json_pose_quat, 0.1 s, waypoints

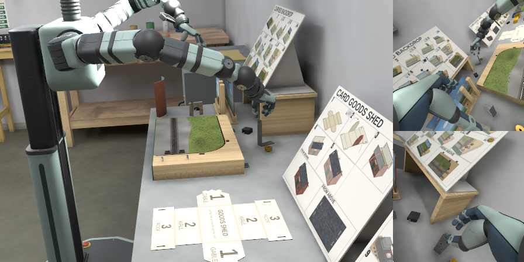R 673 -214 116, -7 35 -93, 91 41 8, 20, tips 13 23 104, 20 55 105, 5 56 105, -9 34 56. L 462 140 267, -13 -28 -95, -91 42 0, 81, tips 13 10 103, 18 -89 104, 3 -89 105, -11 -90 102. Base. Camera 413 -1608 590, 3 94 -35, 100 -5 -5
{"right": {"position": [0.673, -0.214, 0.116], "rotation": [0.127, -0.525, -0.831, -0.129], "gripper": 0.020, "thumb": [0.013, 0.023, 0.104], "index": [0.020, 0.055, 0.105], "middle": [0.005, 0.056, 0.105], "ring": [-0.009, 0.034, 0.056]}, "left": {"position": [0.462, 0.140, 0.267], "rotation": [0.131, 0.533, -0.832, 0.085], "gripper": 0.081, "thumb": [0.013, 0.010, 0.103], "index": [0.018, -0.089, 0.104], "middle": [0.003, -0.089, 0.105], "ring": [-0.011, -0.090, 0.102]}, "base": [0.000, 0.000, 0.000]}

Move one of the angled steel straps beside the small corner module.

{"right": {"position": [0.669, -0.218, 0.090], "rotation": [0.127, -0.527, -0.830, -0.130], "thumb": [0.012, 0.023, 0.104], "index": [0.020, 0.056, 0.105], "middle": [0.005, 0.055, 0.105], "ring": [-0.009, 0.035, 0.055]}, "left": {"rotation": [0.132, 0.535, -0.830, 0.087]}}
